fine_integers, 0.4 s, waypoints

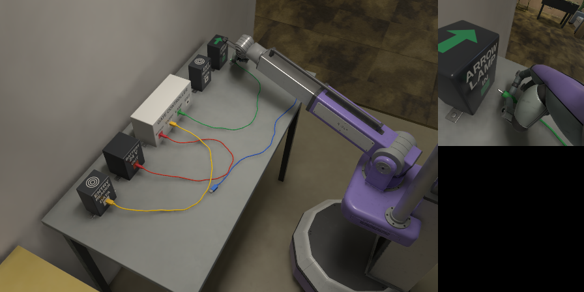R 844 -232 32, 38 10 -92, 4 -99 -9, 0, tips 21 37 105, 23 56 104, 7 33 70, -8 29 64, -18 31 57. Base. Camera 172 1094 1156, 32 -57 -76, -87 -49 0
84402,-23227,3228,-29850,-318,-5934,0,2111,3665,10478,2255,5589,10383,686,3256,6971,-818,2870,6384,-1756,3096,5656,0,0,0

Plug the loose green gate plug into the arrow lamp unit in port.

85238,-23043,3371,-29939,-1322,-5178,24,1996,4154,10098,2018,5188,10084,684,3257,6951,-813,2854,6287,-1657,3095,5657,-9,-16,1
